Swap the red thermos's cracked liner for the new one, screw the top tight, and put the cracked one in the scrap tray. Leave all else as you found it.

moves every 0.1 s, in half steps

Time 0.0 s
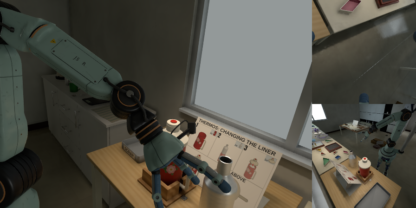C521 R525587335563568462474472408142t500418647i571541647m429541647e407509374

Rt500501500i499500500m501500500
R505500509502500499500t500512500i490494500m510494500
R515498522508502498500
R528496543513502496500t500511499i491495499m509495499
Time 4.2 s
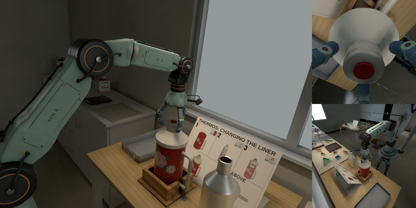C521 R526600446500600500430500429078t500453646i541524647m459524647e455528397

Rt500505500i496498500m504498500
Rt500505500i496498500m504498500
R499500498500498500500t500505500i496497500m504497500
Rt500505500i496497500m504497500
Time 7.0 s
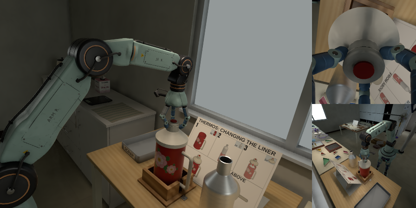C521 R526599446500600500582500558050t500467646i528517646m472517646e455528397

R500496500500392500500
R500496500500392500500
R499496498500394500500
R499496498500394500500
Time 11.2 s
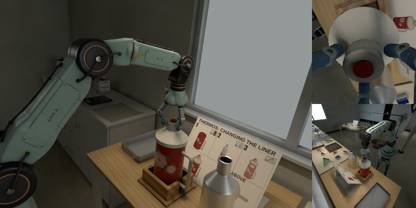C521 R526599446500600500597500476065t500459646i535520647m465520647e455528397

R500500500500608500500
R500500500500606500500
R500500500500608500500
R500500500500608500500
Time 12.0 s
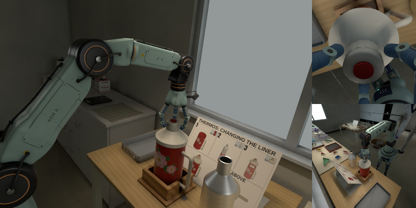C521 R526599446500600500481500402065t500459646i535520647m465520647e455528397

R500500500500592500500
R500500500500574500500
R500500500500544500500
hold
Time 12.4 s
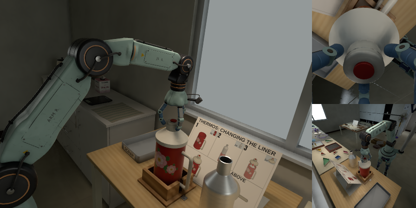C521 R526599446500600500432500427065t500459646i535520647m465520647e455528397

R500500500500502500500
R500500500
Rt500504500i496497500m504497500
hold
Rt500505500i496497500m504498500
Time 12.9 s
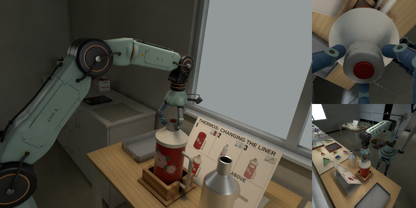C521 R526599446500600500432500427058t500463646i532518647m468518647e455528396

R500500500499498498500t500505500i495498500m504498500
Ri495498500m501500500
R500500500500498500500t500505500i495498500
Rt500506498i492495497m509495497
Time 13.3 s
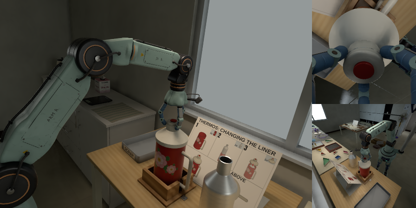C521 R526599446500600500433500426054t500466647i529517647m468518647e454528396

R500502500500498500500t500518494i478487490m524486490
R500500500500494500500t500528488i466480480m537479480
R500500500500470500500t500530486i463479477m539479477
R500500500500442500500m538480478
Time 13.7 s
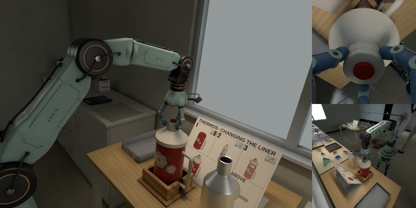C521 R526599446500600500446500416050t500468646i528516646m470516646e455528397

R500498500500418500500
R500498500500402500500
R499498498500394500500
R499498498500392500500
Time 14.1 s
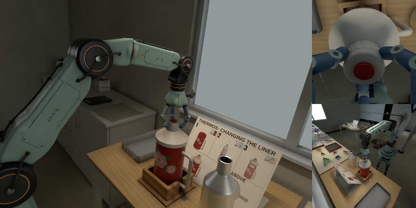C521 R526599446500600500517500402050t500468646i528516646m470517646e455528397

R501498497500392500500
R502498499502394499500
R500498500502394499500
R499498498500394500500
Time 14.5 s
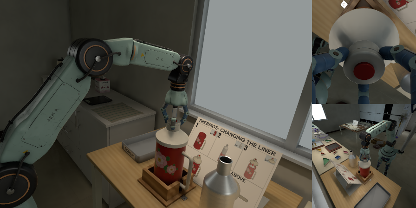C521 R526599446500600500583500444050t500468646i528516646m470517646e455528396

R500498500500394500500
R500498500500392500500
R500498500500392500500
R502498499500394500500
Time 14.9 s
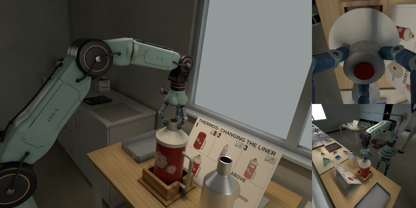C521 R526598446500600500598500522050t500468646i528516646m470517646e455528397

R502498499500394500500
R500498500500394500500
R500498500500394500500
R500498500500392500500
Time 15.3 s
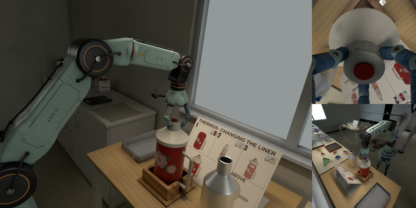C521 R526598446500600500551500586050t500468646i528516646m470517646e455528397

R500498500500394500500
R500498500500394500500
R500498500500394500500
R500498500500394500500
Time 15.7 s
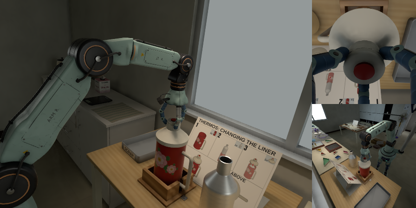C521 R526598446500600500473500596050t500468646i528516646m470517646e455528397

R500498500500392500500
R500498500500392500500
R500498500500392500500
R500498500500394500500
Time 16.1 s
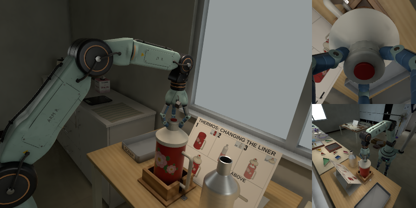C521 R526598446500600500417500555050t500468646i528516646m470517646e455528397

R500498500500394500500
R500498500500396500500
R500498500500408500500
R500498500500424500500
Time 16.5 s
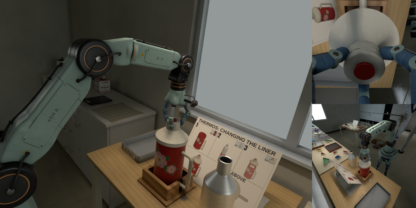C521 R526598446500600500403500475050t500468645i528516646m470517646e455528397

R500498500500456500500t500528487m539480478
hold
R500498500500498500500
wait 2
Rt500522491i471483485m530484485
Rt500508498i489494497m511494497
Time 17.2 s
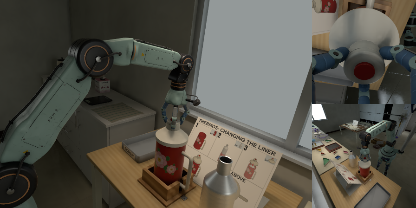C521 R526598446500600500407500463050t500468645i528516646m470517646e455528397

R500498500499502498500t500499500i501500500m499500500
R500498500500508500500t500497500i502501500m498501500
R500498500500530500500t500495500i504502500m496502500
R500500500500558500500t500494500i505504500m495502500
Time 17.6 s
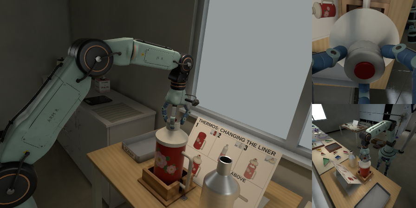C521 R526598446500600500402500479058t500464646i532518647m467519646e455528397

R500500500500580500500i505504500m496502500
R500500500500594500500i503502500m499501500
R500500500500602500500t500499501i501500500
R500500500500602500500
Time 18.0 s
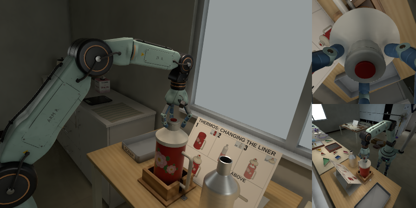C521 R526598446500600500413500549065t500460646i536520647m465521646e455528397

R500500500500604500500
R500500500500602500500
R500500500500590500500
R500500500500572500500
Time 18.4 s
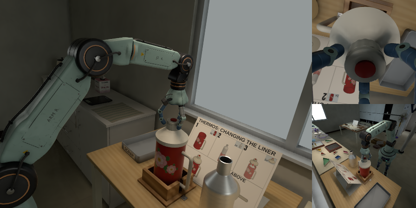C521 R526598446500600500466500594065t500460647i536520647m465521646e455528397

R500500500500542500500
hold
hold
hold
Rt500505500i496498500m504497500
